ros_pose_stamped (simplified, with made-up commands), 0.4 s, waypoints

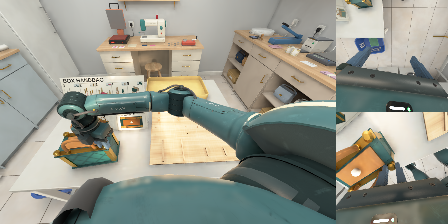R 429 64 151, -1 0 -100, -66 -75 0, 21. L 431 469 426, 1 -1 -100, -78 63 -1, 110. Base. Head -29 46. Camera 100 -39 583, 61 -34 -72, -49 -87 0
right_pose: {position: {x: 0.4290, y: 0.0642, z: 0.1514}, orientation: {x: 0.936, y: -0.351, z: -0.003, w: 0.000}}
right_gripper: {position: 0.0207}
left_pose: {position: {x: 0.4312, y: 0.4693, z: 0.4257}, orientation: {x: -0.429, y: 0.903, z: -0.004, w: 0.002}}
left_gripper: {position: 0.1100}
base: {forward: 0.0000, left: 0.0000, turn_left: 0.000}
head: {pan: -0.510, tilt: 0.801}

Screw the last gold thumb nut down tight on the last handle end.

right_pose: {position: {x: 0.4291, y: 0.0640, z: 0.1514}, orientation: {x: 0.936, y: -0.352, z: -0.003, w: 0.000}}
right_gripper: {position: 0.0357}
left_pose: {position: {x: 0.4310, y: 0.4693, z: 0.4256}, orientation: {x: -0.429, y: 0.903, z: -0.004, w: 0.002}}
head: {pan: -0.508, tilt: 0.801}
